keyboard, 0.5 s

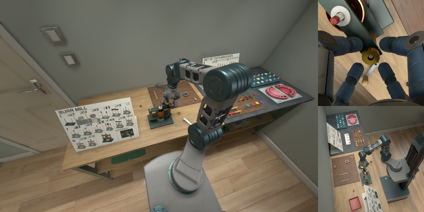R 78 562 494, 0 100 -1, 89 0 46, 41, tips 0 -30 157, 30 0 158, 0 30 158, -30 0 157. Base. Head -15 50. Camera 1561, 0 76 64, 100 0 0

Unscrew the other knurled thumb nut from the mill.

> r1 e62
